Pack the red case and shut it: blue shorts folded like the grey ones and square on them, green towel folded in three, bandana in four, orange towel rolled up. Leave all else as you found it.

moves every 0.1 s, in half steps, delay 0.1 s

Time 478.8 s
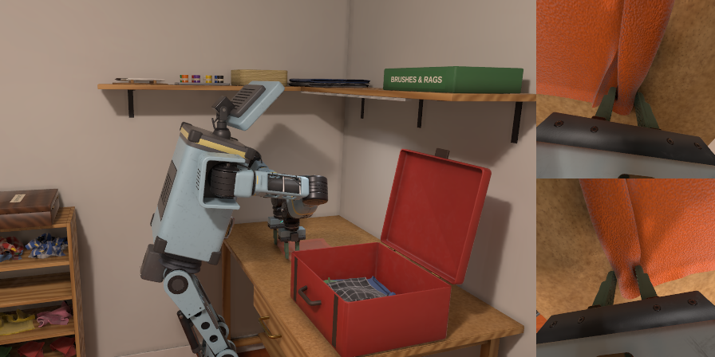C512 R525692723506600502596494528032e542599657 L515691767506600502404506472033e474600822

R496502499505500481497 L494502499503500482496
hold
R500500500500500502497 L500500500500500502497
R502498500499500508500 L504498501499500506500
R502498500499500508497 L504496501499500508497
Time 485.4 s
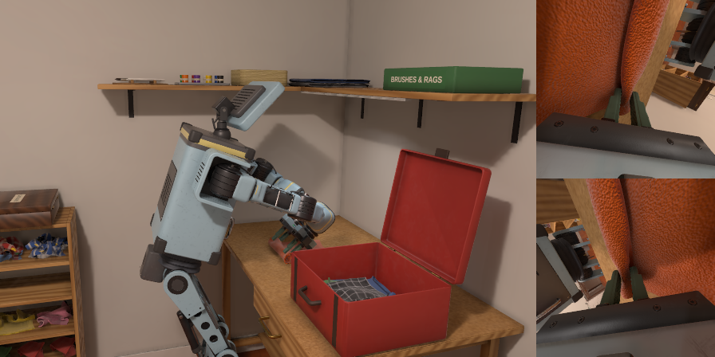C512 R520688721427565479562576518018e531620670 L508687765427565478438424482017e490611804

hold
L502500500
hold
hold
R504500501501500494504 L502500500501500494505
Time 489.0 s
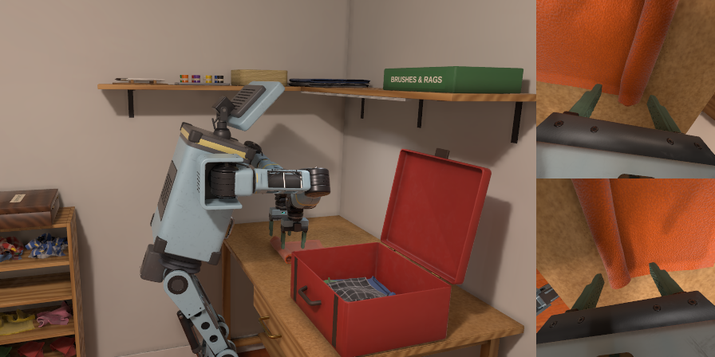C512 R526680723500600500596500528080e543589656 L514680767500600500404500472080e474591823

R494502499507500473500 L492502497509500473500
R496512499507500473500 L492512499507500473500
R496514497507500473500 L494514499506500475500
R494512499508500475503 L496514499508500475503
R496512499508500475500 L494514499508500475500
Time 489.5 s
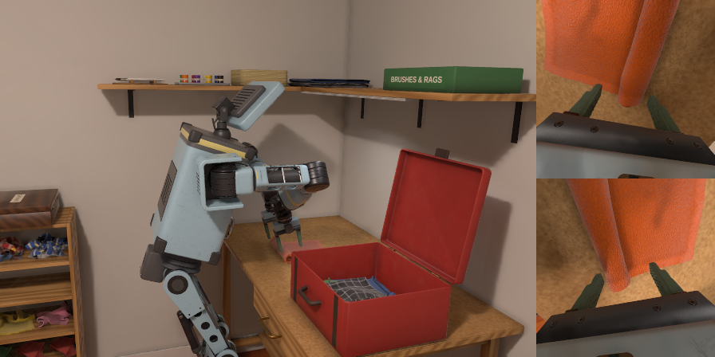C512 R524682722526596507592473527080e542588662 L512681766525596508407527473081e470596825

R496514497507500473500 L494514497506500475500e494526499
R494514499507500473500 L494512499507500473500e494528499
R492512499506500475500 L494512499508500475500
R496506499505500485500 L496508499505500485500
hold
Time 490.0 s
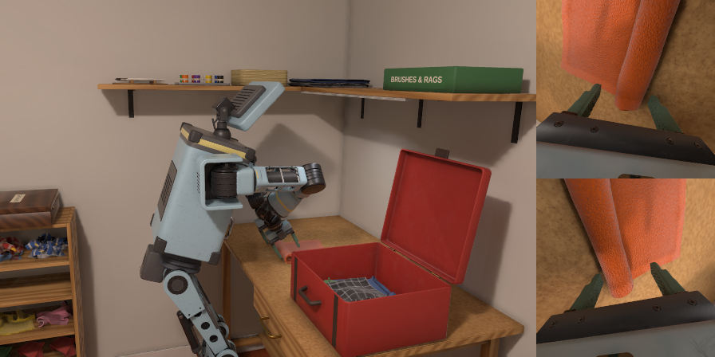C512 R522685722547587514584451524083e539592669 L511685766547587514416549475083e469603825

hold
hold
R496504499501500496496e494498509 L498504498501500496496
R494506499501500492500 L498506498501500492500
R494508499501500492496 L496508499503500492500
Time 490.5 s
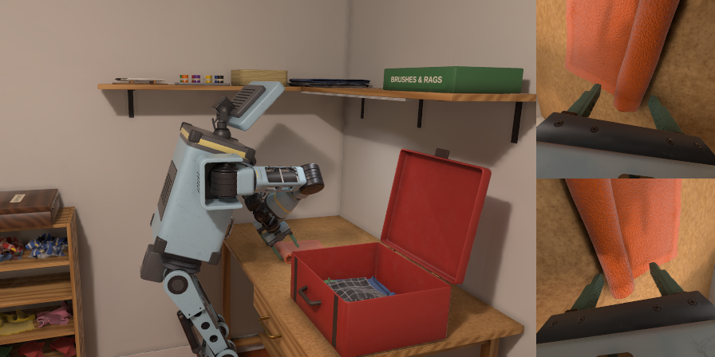C512 R522686722551585515582447523079e537592670 L511685765551585515419553476079e468604825

R494508499503500492500 L496508499503500492496
R496506497503500494496 L498506500
R498504500501500496500 L500504500501500496496e489514502
R500504500500500498496 L500506500e489514502
R502504500500500498500 L502504500500500498496e496508501
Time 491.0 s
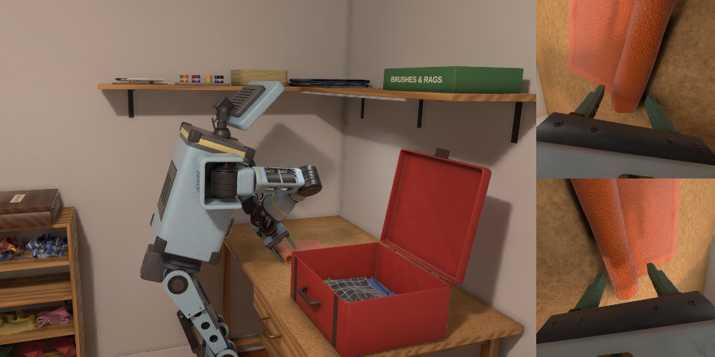C512 R521687722555582516579443523068e536594672 L510687765554582516421557477070e467608824

R502504500500500498496e500512498 L502506500500500498500e500506500
R502506500500500498500e503516494 L504506501501500496496
R502504500500500498496e501514496 L504508501
R502506500 L504508503500500498496
R506506501496500510496 L506510503497500508500
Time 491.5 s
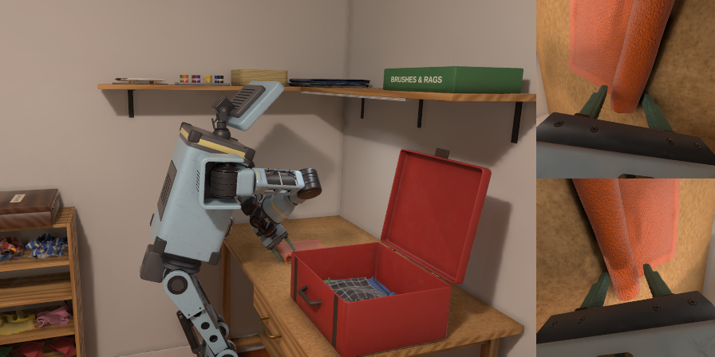C512 R521688722556581516578442523060e536597672 L510687765555582517422558477058e467609824

R508508501494500521500 L508508503495500519496
R508504501494500523496 L508508503494500525500
R506502501494500525500 L508502501492500525496
R504502501494500525496 L506500501492500523500
R504500501494500525500 L504500501494500525496
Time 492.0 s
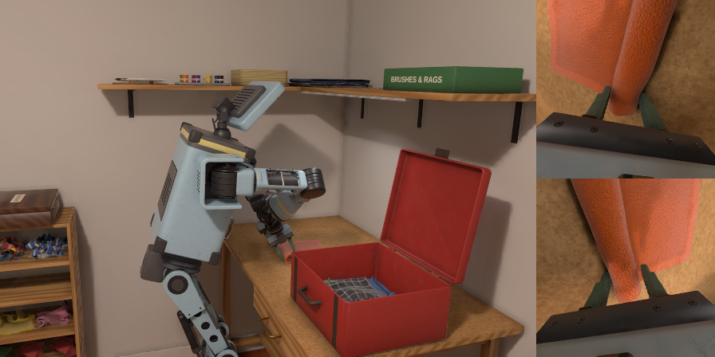C512 R522689722537592511589462526048e540594665 L511689766536593511411538474050e469603825

R502500500491500527496 L504500501494500525500
R504500503491500527500e506492487 L504500501492500525496e517472495
R504502501494500525496 L502500500492500525500
R502500502494500525500 L504498501494500525496
R502498500493500527496 L504498501493500527500
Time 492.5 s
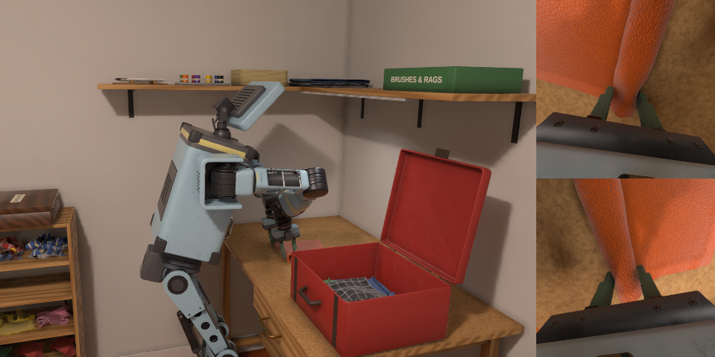C512 R523689722513599504595487528040e542594660 L512689766513599504405513472038e474597823

R502498500493500527500 L504500501492500525496
R502500500494500525497 L504500503492500525500
R502500500494500525500 L502500502494500525497
R502498500491500527497 L502498500494500525500
R500498500494500525500 L502498500494500525500
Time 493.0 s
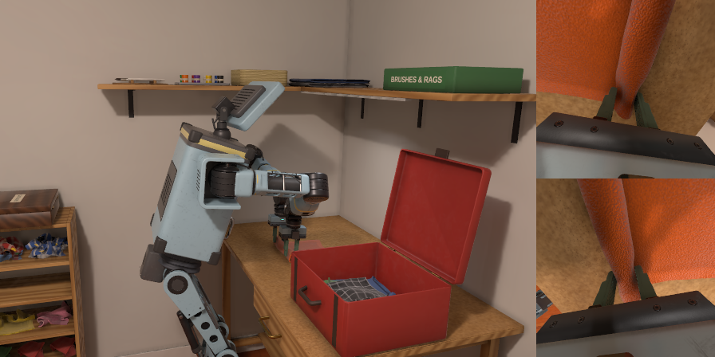C512 R524689722488599497595513528030e542598657 L513688766488599497405488472031e478596820

R500498500498500514500 L502500500495500515500
R500500500499500504500
hold
hold
R504500501501500492510
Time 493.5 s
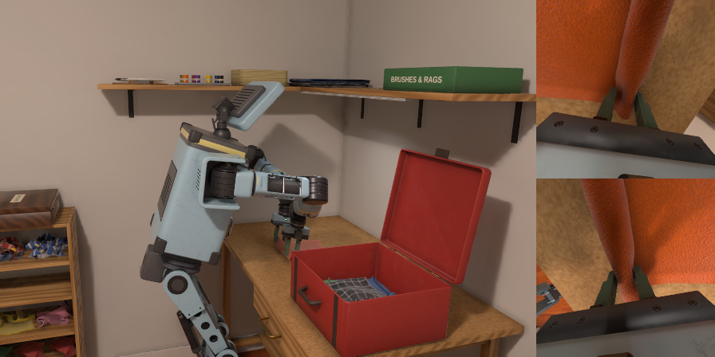C512 R524689722481598495594519527030e542600657 L513688766482598495406481472031e479596819

R508498501502500486518
R510498504505500485500
R510498504505500485508e501478506
R510498502505500483500
R508496503505500483503
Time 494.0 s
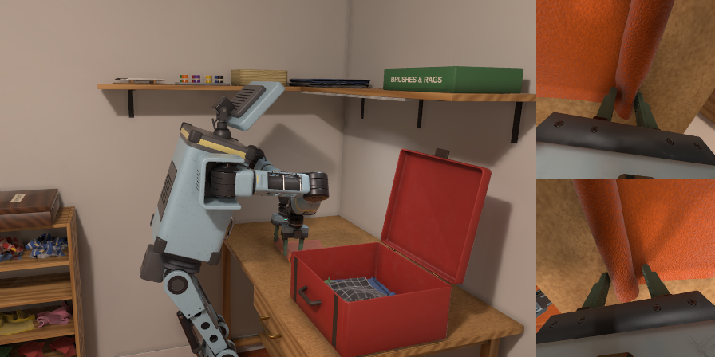C512 R526688723496600499596504528056e543595658 L513688766482598495406481472031e479596819

R504498501506500477500
R502498498507500473504
R500496500507500471500
R498496502507500469503
R496496499507500469500
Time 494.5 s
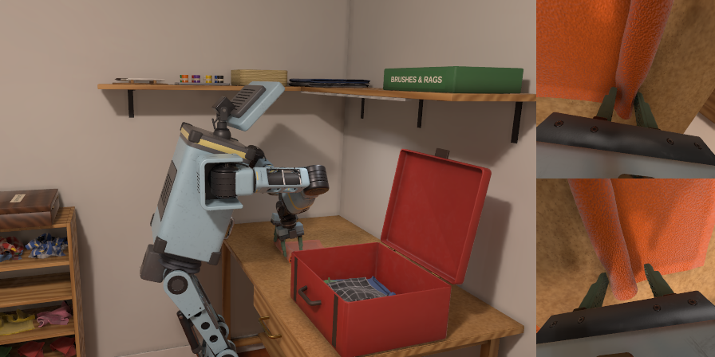C512 R527687723521598506594478527066e542590662 L513688766482598495406481472031e479596819

R498494500509500471503
R498494500509500471500
R496494499509500469497
R492498497507500469500
R489502496507500471496
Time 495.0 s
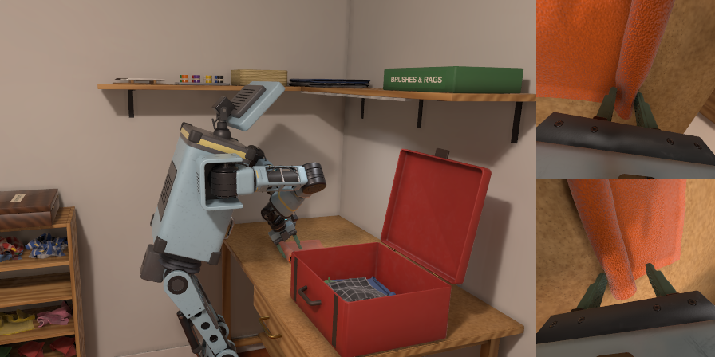C512 R525686723547587514583451524066e539591668 L513688766482598495406481472031e479596819

R489504496507500471497e483532526
R490502498509500473500e487542516
R492502499505500483500e493530507
hold
hold
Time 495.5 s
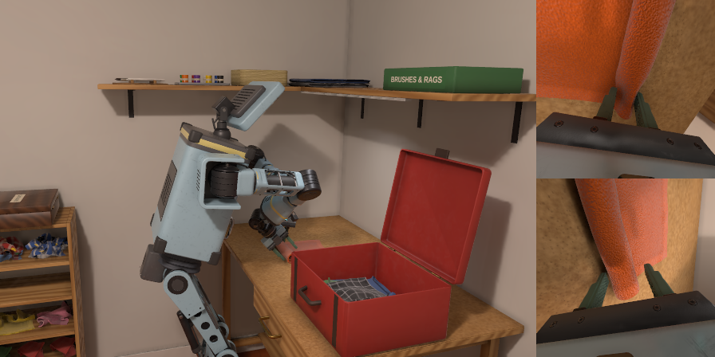C512 R523687722563576518573435521063e536598672 L513688766482598495406481472031e479596819

hold
hold
hold
R500500500500500500496
R498502500
R498504500500500498496
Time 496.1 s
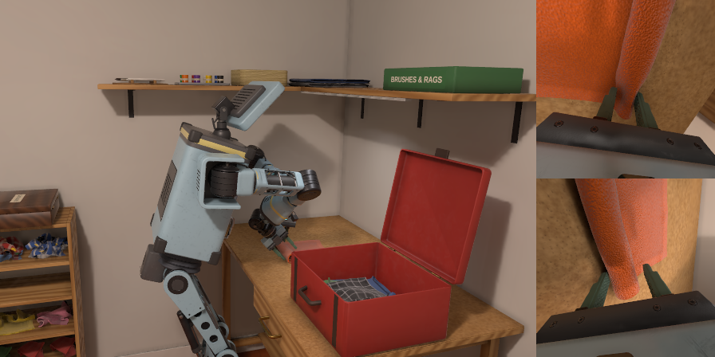C512 R523687722563576518573435521059e536598672 L513688766482598495406481472031e479596819

R498506500
R496504499500500500496
R496504499500500500500
R498504500500500498496
R498504500500500500500
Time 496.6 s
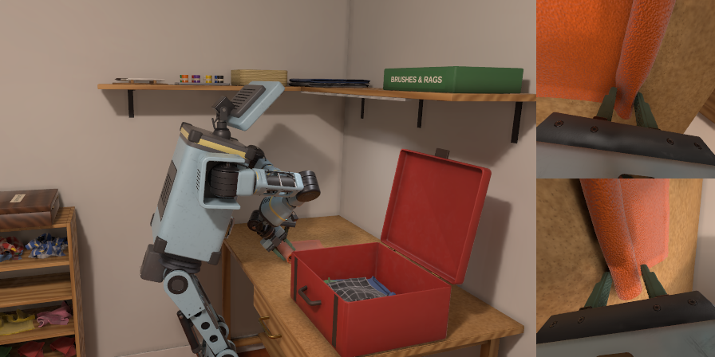C512 R522688722564575518572434521047e535600673 L513688766482598495406481472031e479596819

R500502500498500510496
R504502501495500517500
R506502501494500521496
R506502501494500523500
R504502501494500523496
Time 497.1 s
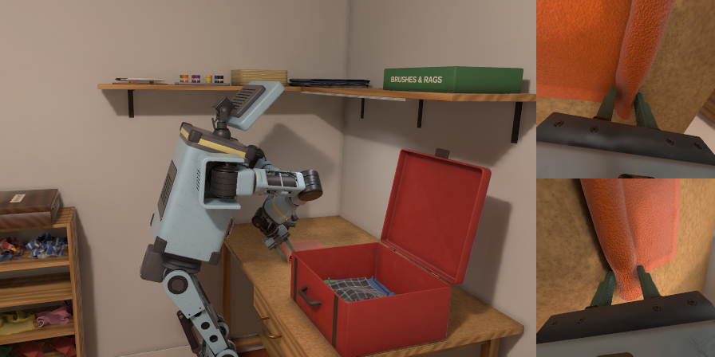C512 R523689722551585515581447524039e538597668 L513688766482598495406481472031e479596819

R502502502494500523500
R504502501494500523497
R504500501494500521500
R504502499492500523500
R504502501492500525500e506490487
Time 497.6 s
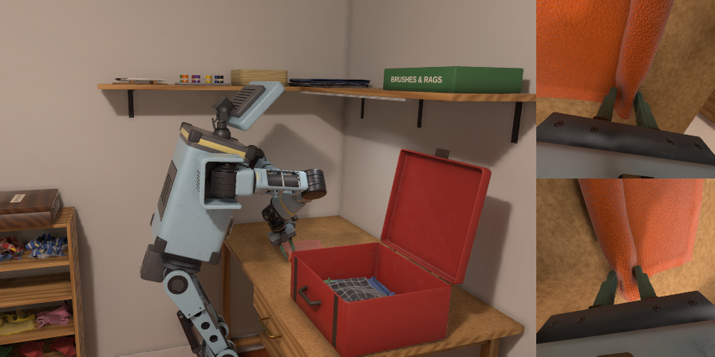C512 R524689722532594509591467527033e541595662 L513688766482598495406481472031e479596819

R504502501494500525500
R502500502494500525500
R502502500494500525500
R502502500494500523497
R502500500494500525509
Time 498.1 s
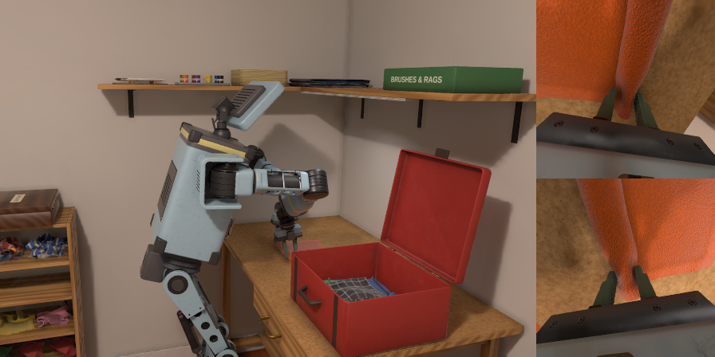C512 R525689723509600503596490528030e542595659 L513688766482598495406481472031e479596819

R504500501494500525500
R504502501494500525500
R502500500492500525497
R502498500492500523500
R502500500494500521500
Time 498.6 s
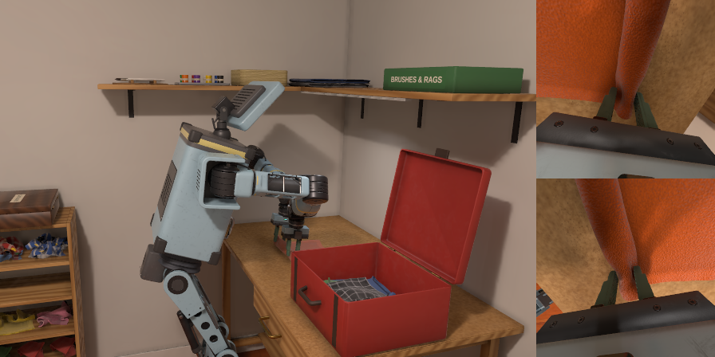C512 R526689723486599496595515528029e542600657 L513688766482598495406481472031e479596819

R502500500498500514500
R500500500499500506500
hold
R500500500500500500503
R500500500500500498500
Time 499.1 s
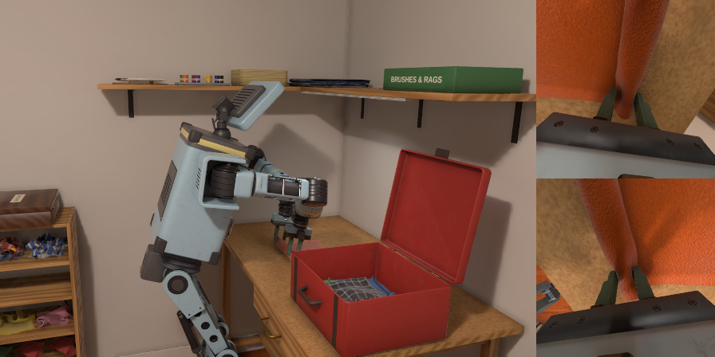C512 R526689723479598494594522528032e542602657 L513688766482598495406481472031e479596819

R500504500502500490500 L498502500501500492500
R498506500503500482497 L498504500505500485500
R496504499506500479500 L496504499505500481500
R498504500506500479500e501476506 L496504499505500481500
R498504500506500479500 L498506498505500481500
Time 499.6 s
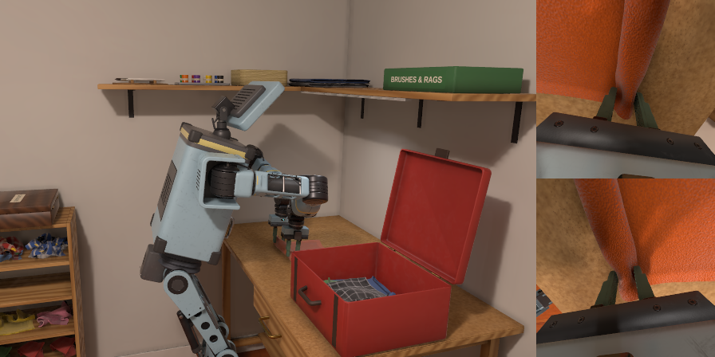C512 R526690723494600498596506528029e542597658 L513689766495600499404495472031e477596821

R498506500506500479500 L498506500505500481500
R498506498506500479500 L496506499505500481500e493500507
R500504498506500479500 L496504499505500481500
R500506500506500479503 L498504500505500481500
R500506500506500479500 L498504500505500481500
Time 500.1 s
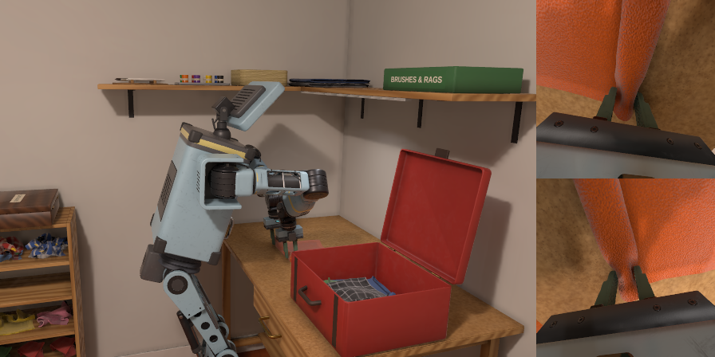C512 R525690723514599504595486528032e542594660 L512690766514599504405515472031e474597823

R500506498506500479500 L496504499505500481500
R500502500505500481496 L496504499505500483497
R500500500503500492500 L498502500503500492496
R498500500500500502500 L500498500499500504500
R500500500497502508497 L502496500499500508500
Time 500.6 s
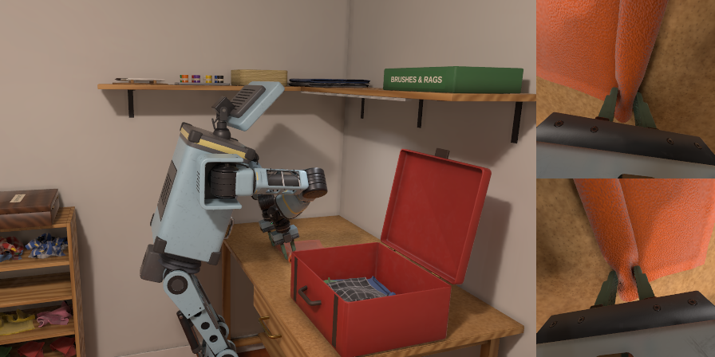C512 R524691722524597508593474527030e541594662 L511690766524597507407525473027e472599823

R500498500496500510500 L500496500499500508497
R500498498496500510497 L498496500497500508500
R500498498499500508500 L498496500497500508497
R500498500499500508497 L500498500499500508500
R498498500496500510500 L498498500498500510500
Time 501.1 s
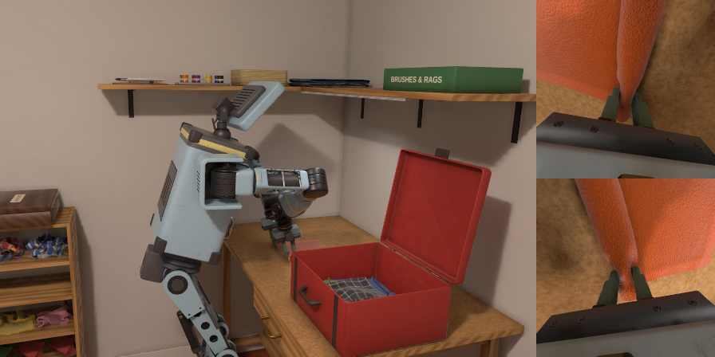C512 R524690722517598505594482528023e542593661 L511689766517598505406518472022e473597823

R498498500496500510497 L498496500498500510500
R498498500499500508500 L498496500499500508500
R498500500499500506500
hold
hold
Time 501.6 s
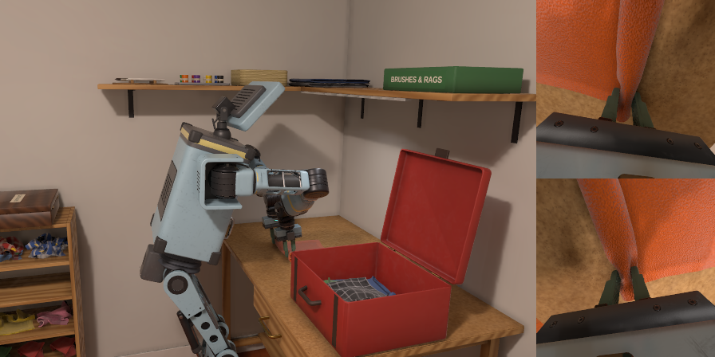C512 R524689722512599504595488528021e542594660 L511689766512599504405512472022e474596823

R500500500 L500500500500500500497
R500500500500500500496 L500500500500500500506
L500500500500500500506
R496500499 L498500502
R490498498 L490498498500500500490
R483496495 L482496497500500502491
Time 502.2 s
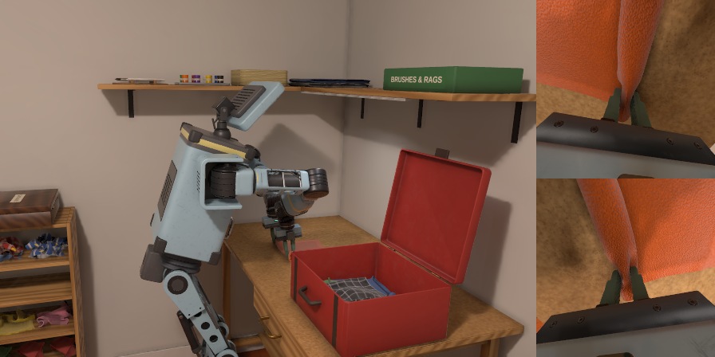C512 R523689722512599504595488528018e542593660 L511688766512599504405513472012e473596823

R481494495500500502500 L479496494500500502506
R489496496 L487496496
hold
hold
R496500499496500511500 L498500500496500511500
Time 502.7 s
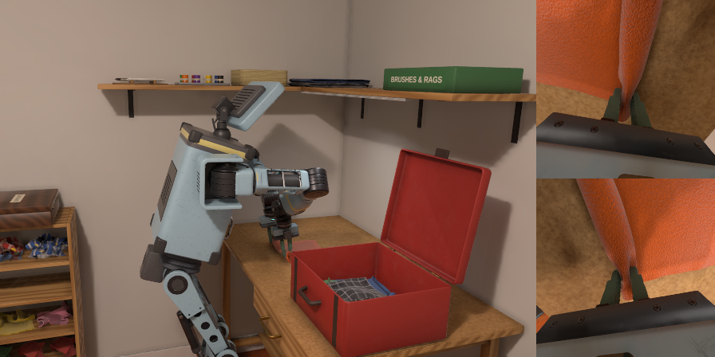C512 R520688721511599504595488528018e542593660 L507688765511599504405512472018e473596824

R492498499494500523500 L494498499494500523500
R492498497493500527500 L492496497493500527500
R490498496493500527500 L492498497493500527500
R490496496491500529500 L492498499491500527500
R492496499491500529500 L492496499491500527500
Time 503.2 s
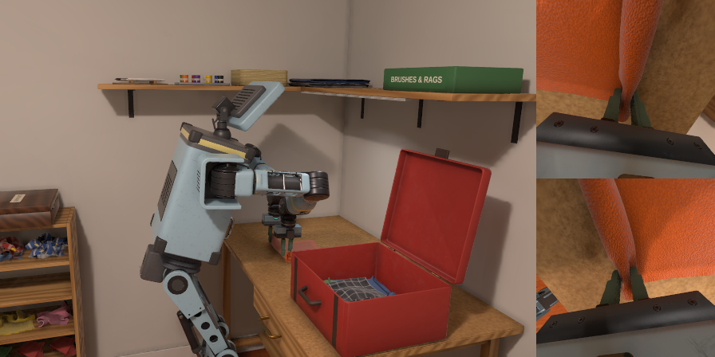C512 R518687721490599498595510528018e543597656 L506687764490599498405489472018e476595822

R492498499491500527500 L492496499493500527500
R490496496493500527500 L494496497493500527500
R490494496493500527500 L494496499491500527500
R494496497491500527500 L494496499491500527500
R498500500492500525500 L498498500494500525500e519508483
